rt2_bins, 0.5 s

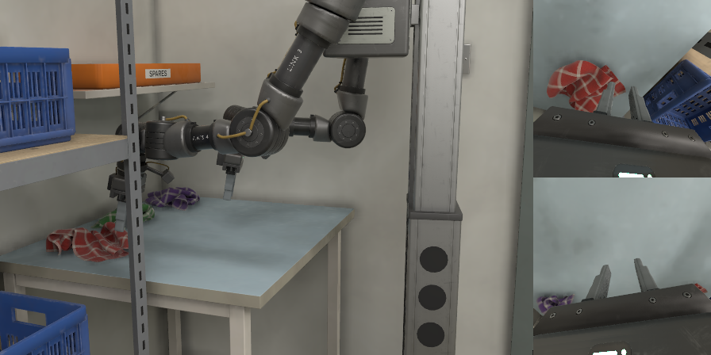R 421 -127 883, 18 3 -98, -16 99 0, 42. L 594 184 870, 21 2 -98, -9 100 0, 26. Base. Camera -19 1490 1236, 20 -96 -18, -98 -20 -1

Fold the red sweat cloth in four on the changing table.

0 128 128 128 128 128 128 157 128 128 128 128 128 128 195 166 128 125
